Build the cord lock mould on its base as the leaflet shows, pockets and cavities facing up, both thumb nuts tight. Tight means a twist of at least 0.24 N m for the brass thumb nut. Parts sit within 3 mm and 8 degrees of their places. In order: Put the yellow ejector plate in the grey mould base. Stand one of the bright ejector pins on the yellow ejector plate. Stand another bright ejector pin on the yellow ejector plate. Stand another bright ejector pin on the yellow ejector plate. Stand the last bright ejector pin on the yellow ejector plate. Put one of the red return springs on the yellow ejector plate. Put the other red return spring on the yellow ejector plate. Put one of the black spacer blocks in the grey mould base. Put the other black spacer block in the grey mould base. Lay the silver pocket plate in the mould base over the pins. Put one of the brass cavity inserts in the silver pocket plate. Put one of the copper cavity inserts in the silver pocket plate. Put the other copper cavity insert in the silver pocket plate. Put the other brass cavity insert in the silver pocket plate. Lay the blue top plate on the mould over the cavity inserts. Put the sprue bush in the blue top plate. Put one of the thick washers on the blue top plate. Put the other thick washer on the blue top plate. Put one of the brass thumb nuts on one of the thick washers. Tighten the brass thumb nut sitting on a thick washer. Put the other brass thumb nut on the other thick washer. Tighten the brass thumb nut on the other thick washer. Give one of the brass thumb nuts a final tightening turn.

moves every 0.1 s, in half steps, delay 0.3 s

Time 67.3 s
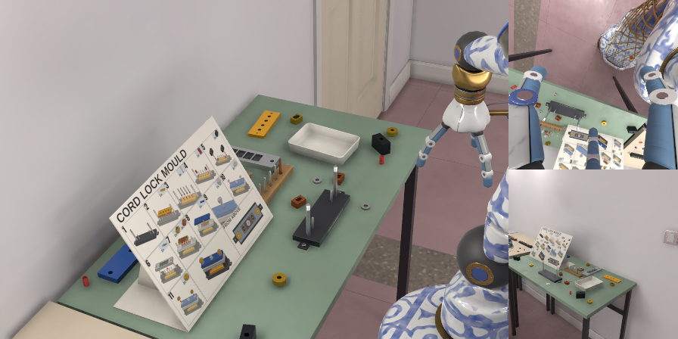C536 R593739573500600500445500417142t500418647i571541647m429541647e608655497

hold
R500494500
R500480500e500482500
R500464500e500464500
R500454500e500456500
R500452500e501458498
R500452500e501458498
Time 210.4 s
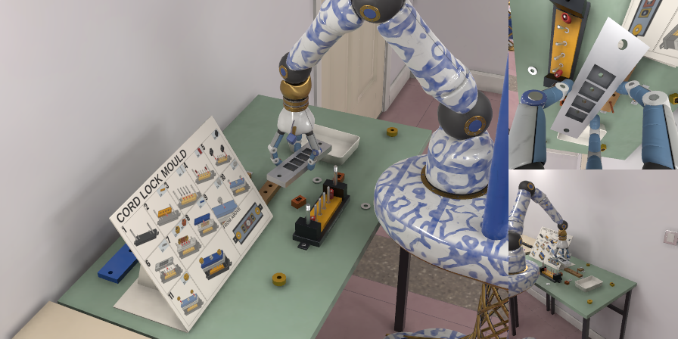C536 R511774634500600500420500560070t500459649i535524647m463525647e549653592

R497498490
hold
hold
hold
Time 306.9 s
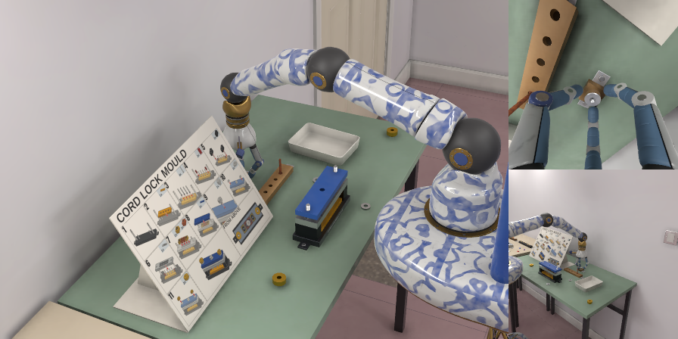C536 R475801663500600500411500546037t500474646i523513647m477513647e527702612

Rt500505500i496498500m504497500
hold
Ri496498500m505497500
Rt500505500i496497500m505498500
Ri496497500m505498500
Rt500505500i496497500m501500500
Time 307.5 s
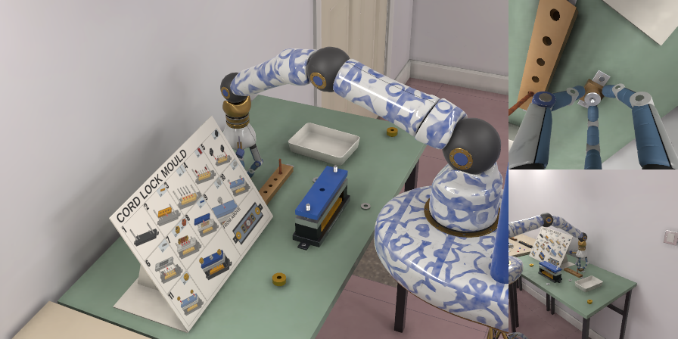C536 R475801663500600500411500546029t500478646i520512647m480511647e527702612

Rt500499500i495498500
Ri495498500
Rt500504498i496498498m506496497
Rt500509497i492495495m512493495
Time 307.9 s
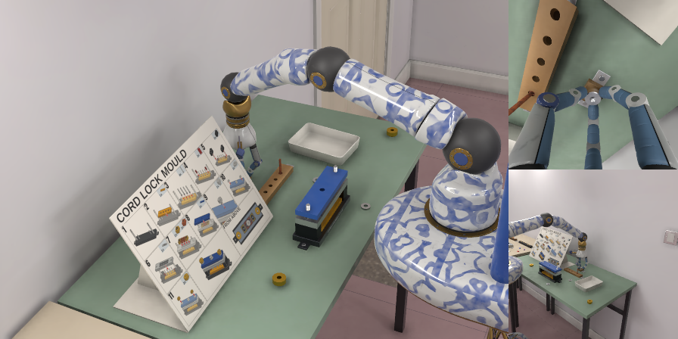C536 R475801663500600500411500546023t500481647i516509647m481511647e527702612

Rt500511496i490494494m514492494
hold
Ri489495494
Rm513492494
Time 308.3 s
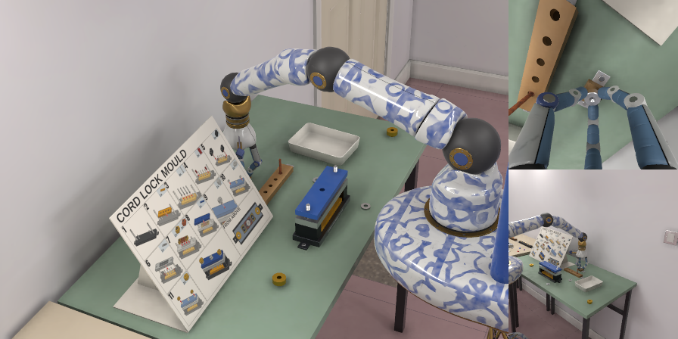C536 R475801663500600500411500546021t500482646i515508646m482510647e527702612

Ri488495494
Rt500510496m514491493
Ri488494494
R500494500
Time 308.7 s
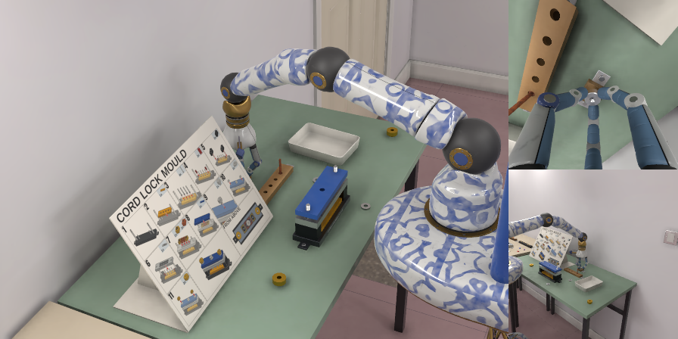C536 R475801663500600500411500546020t500482646i514508646m483511647e527702612

R500482500t500511495i487494493m515491492
R510468490
R526456477
R546446458i486493492m516490491
R568444439t500512495m517489491
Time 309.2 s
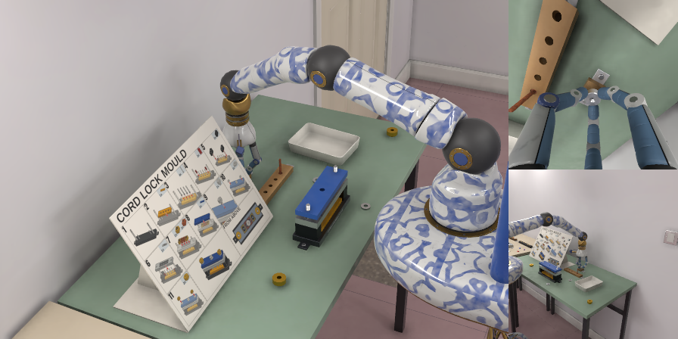C536 R475799663500600500411500546020t500482646i514508646m483511647e528701612

R585444425
R590446418m517490491
R591448417
R593450418
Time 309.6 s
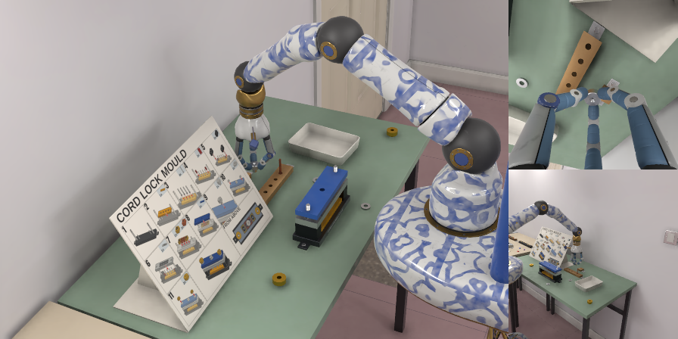C536 R489786650499600500411499546020t500482647i514508646m483511647e536675603

R593452415
R591458417
R582470425
R571484436
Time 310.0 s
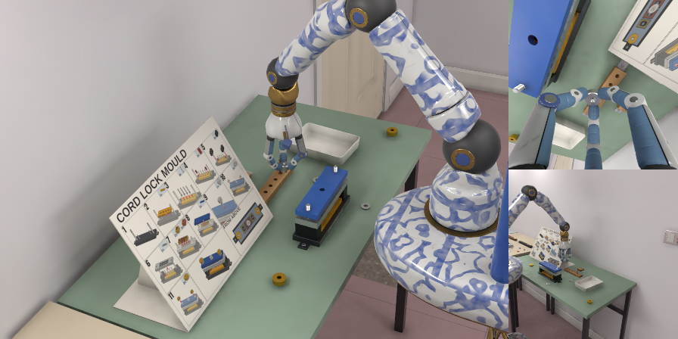C536 R508776632499600501411499545020t500483647i514508646m483511647e550656591

R552500454
R527512476
R510516490
Rt500512494i486494493
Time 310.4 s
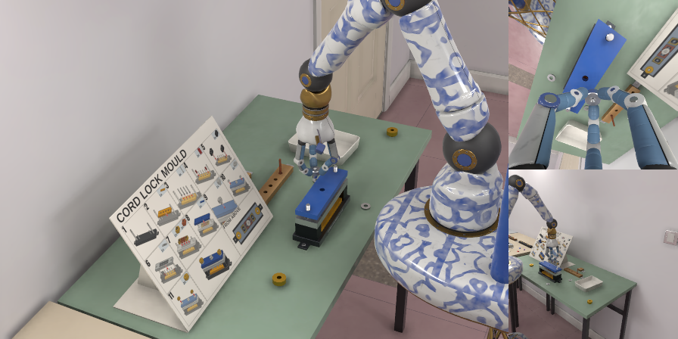C536 R522772619499600500411499545020t500483647i514508646m483511647e560648584

hold
hold
hold
hold
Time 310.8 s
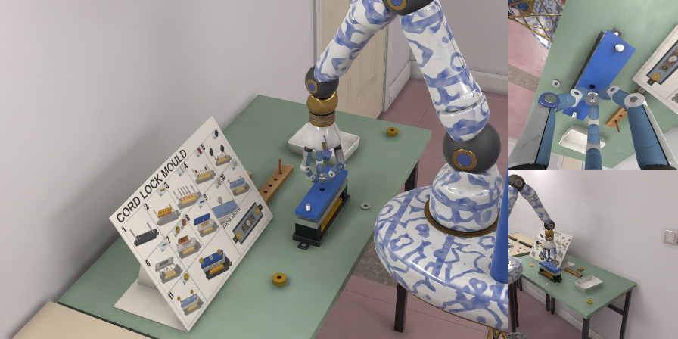C536 R525774617500600500411500545020t500483646i514508646m483511647e561647583

R500506503
R502514504
R500516503
R502514501
R502512501
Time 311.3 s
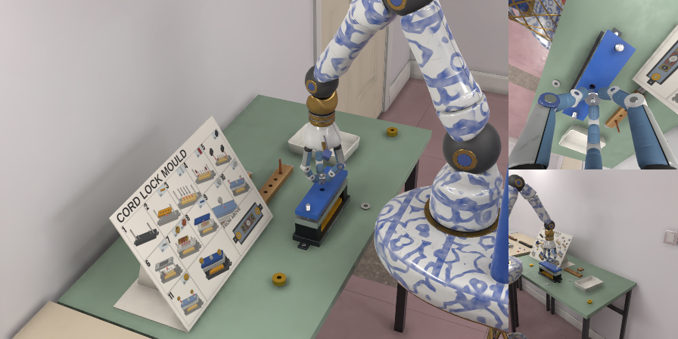C536 R525775617500600500411500545020t500483646i514508646m483511647e560648584

R500510500
hold
R500502500
R502504501t501512494i486495493
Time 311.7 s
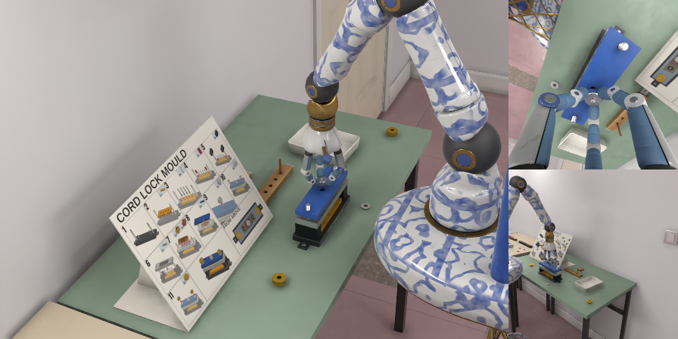C536 R525778618500600500411500546020t500483646i514508646m483511647e559649585

R500508500
R500510500
R500510500
R500510500t501512495i487496494
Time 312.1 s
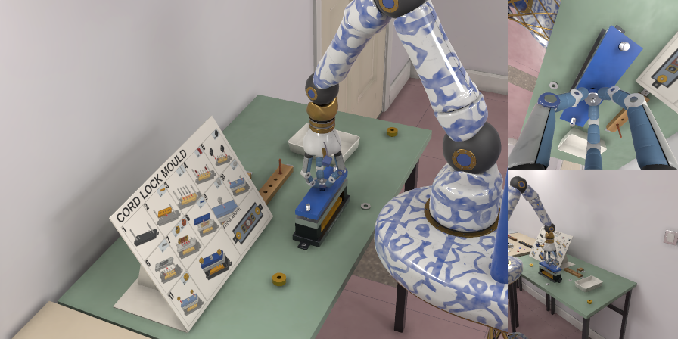C536 R525779618500600500411500545020t500483646i514509646m483511647e558649586

hold
hold
R499500502
R499492502
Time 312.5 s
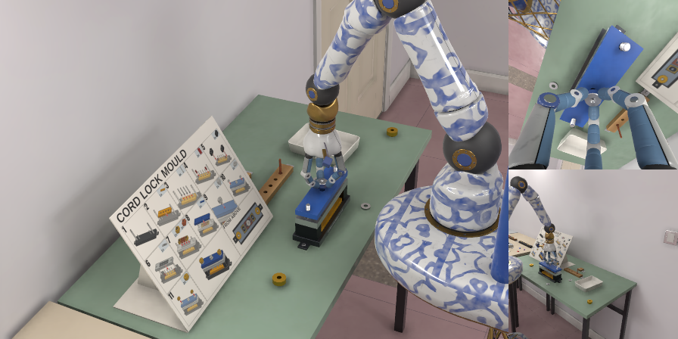C536 R525779617500600500411500545020t500483646i514509646m483511646e558649586

R500484500t501512494i486495494
R501478498
R500480500
R500482500
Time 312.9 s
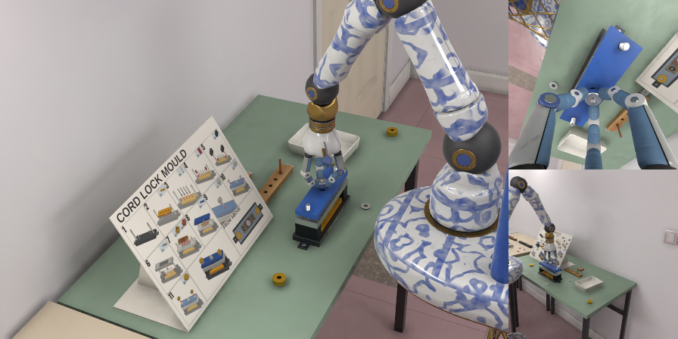C536 R525778618500600500411500545020t500483646i514509646m483511647e559649585

hold
R500496500
hold
hold
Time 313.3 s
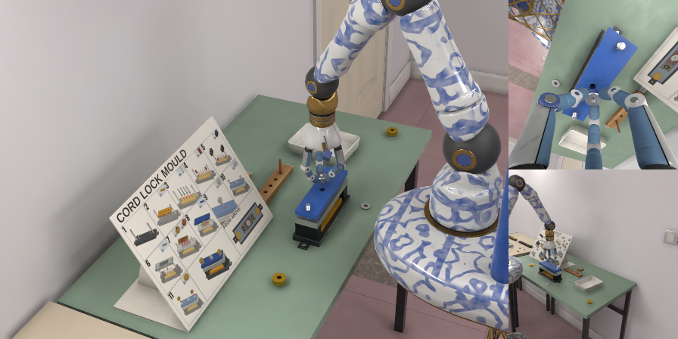C536 R525774618500600500411500545020t500483646i514509646m483512647e561647583

hold
R501506498
R501514498
R500516500
R500514500
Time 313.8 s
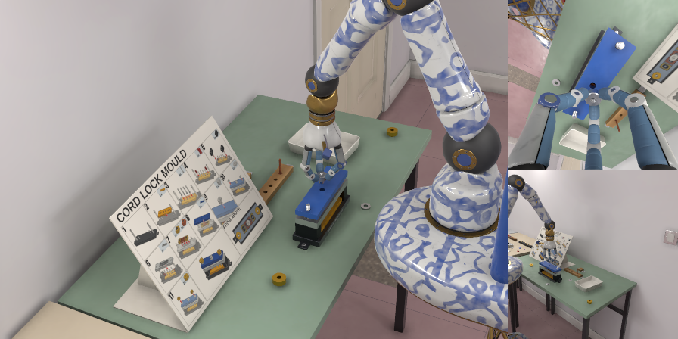C536 R525774618500600500411500545020t500483646i514509646m483512647e561647583

R502512501
R502510501
R500506500
R500504500t501511495i485495493m517489490
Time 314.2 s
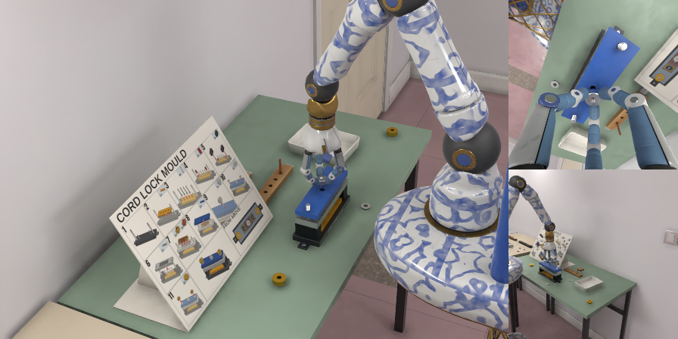C536 R525777617500600500411500546020t500483646i514509646m483512647e559649585

R500504500
R500506500
R500508500
R499510502
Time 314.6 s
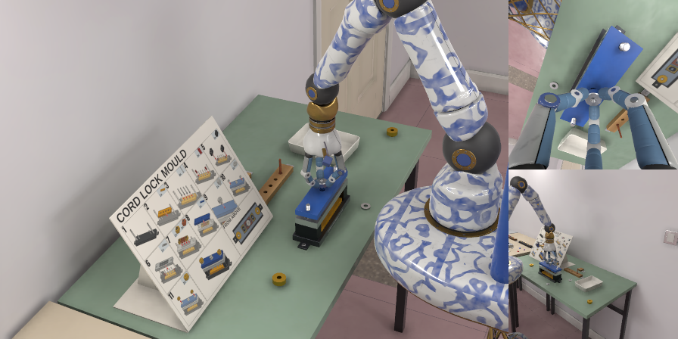C536 R525779617500600500411500545020t500483646i514509646m483512647e558649586

hold
hold
hold
Rt501506498i492498497m509494496
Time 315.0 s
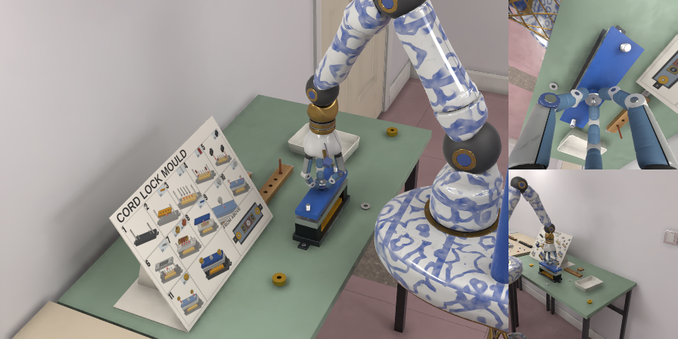C536 R525780617500600500411500545020t500483646i514509646m483512646e557649586

Rt500499500i499500500m501500500
Ri501500500m499500500
Rt500499500i501501500m499501500
Rt500499500i502501500m498501500
Rt500498500i502502500m498501500
Rt500496500i503502500m497502500
Rm499501500
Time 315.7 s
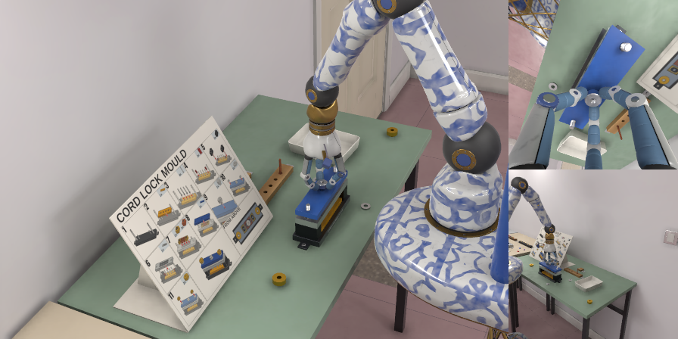C536 R525780617500600500411500545024t500481646i516510647m482512647e557650586

Rt500497500i503501500m499500500
Rm500499500
Rt500499500
Rt500499500i501500500m500499500
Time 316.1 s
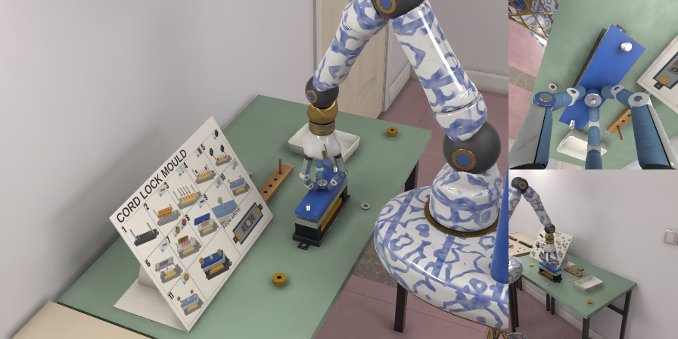C536 R525780618500600500411500545031t500477647i519512647m479514647e557650586

R500496500
R500492500
R501488498
R501484498501500498500
R500484497
R498486499
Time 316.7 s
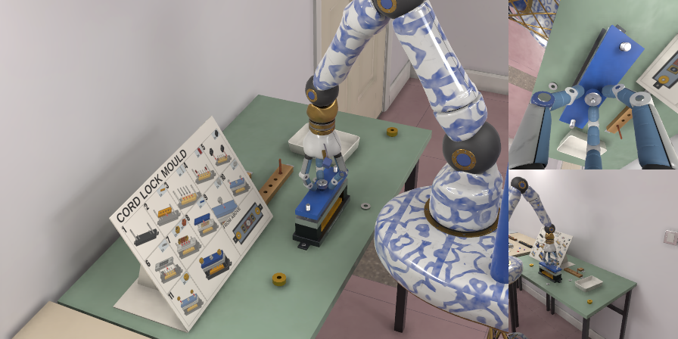C536 R525779618500600500411500545033t500476647i521512647m479513647e558649585

hold
R500496500
hold
hold
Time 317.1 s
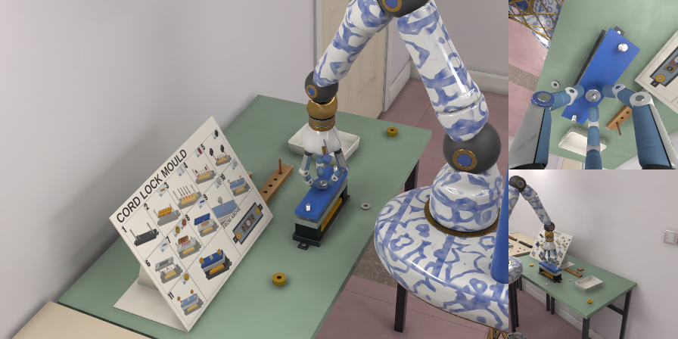C536 R525776617501600500411500545033t500475647i521512647m479513647e559648584

hold
Rt500505500i496497500m505497500
hold
Rt500505500i496497500m505497500
Rt500505500i495497500m505497500
Rt500505500i495498500m505497500
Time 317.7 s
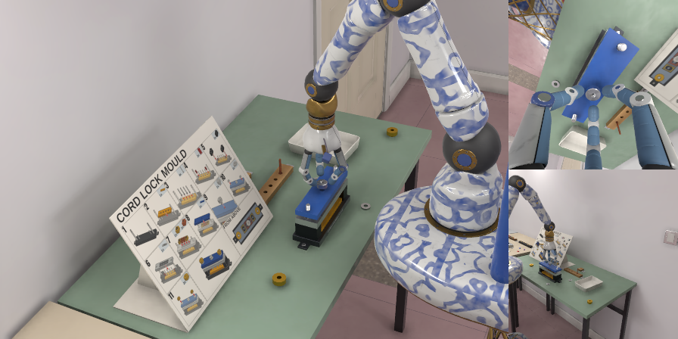C536 R525776617501600500411501545031t500476647i520512647m480512647e560648584

R500500500t500505500i495498500m505497500
Rt500505500i495497500m505496500
Rt500505500i495497500m505496500
Rt500505500i495497500m505497500
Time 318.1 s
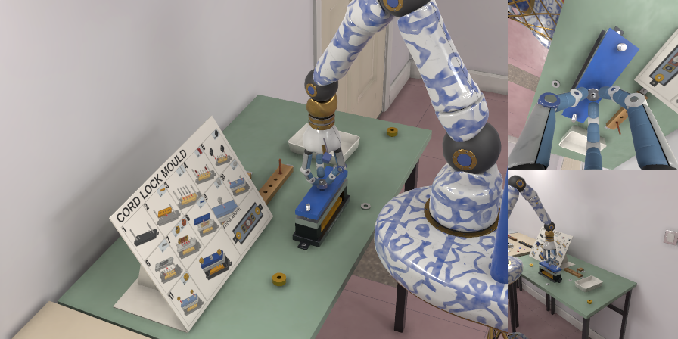C536 R525776617501600500411501545017t500483647i515508647m486509647e560648584

Rt500505500i495497499m506497499
Rt500505500i495497499m505497499
Rt500505500i495497500
R500500500t500504498i495497497m506496497
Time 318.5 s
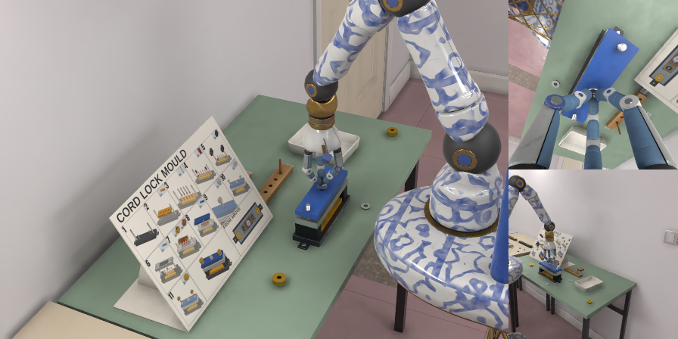C536 R525776617501600500411501545005t500489647i509505647m492505647e560648584

Rt500505497i493496496m507496496
R500502500t500505497m508496496
hold
R500502500
R500504500
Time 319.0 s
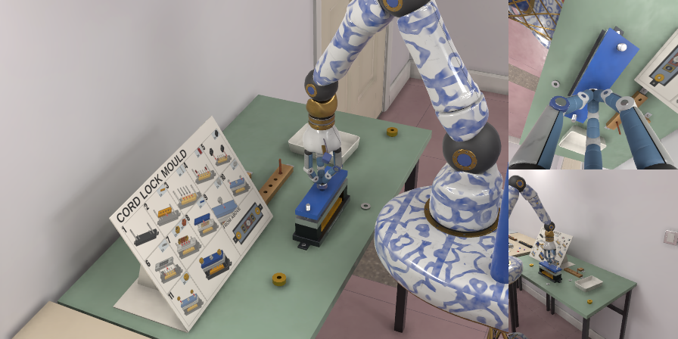C536 R525776617501600500411501545000t500492647i507504647m494504648e559648584

R500506500
R500508500
R500510500t500509496i488494494m512493493
R500514500t500514493i483491489m517490489
